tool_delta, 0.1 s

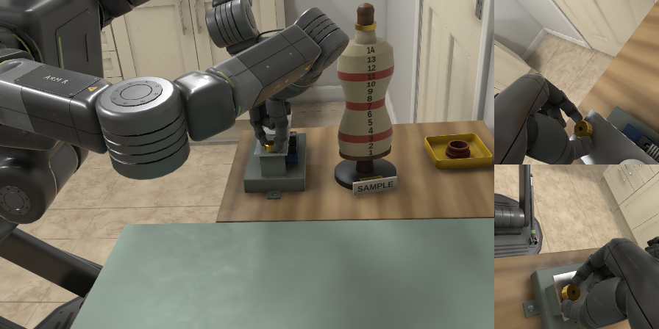R -1 421 841, -1 100 0, -64 -1 77, 9, tips 15 30 125, 15 66 126, 7 44 74, -10 40 66, -22 39 59. L 16 420 997, 1 100 0, -50 1 -87, 10, tips 15 -29 124, 15 -64 126, 6 -44 74, -10 -40 66, -21 -39 60. Base. Camera 518, -5 48 88, 99 10 0

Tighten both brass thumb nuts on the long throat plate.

R501500500501500515491t500504499i500494499m500500500r500500500l500500501 L500500501500500515490t500496500i501505498m500500500r500500500l500500500 B500500500
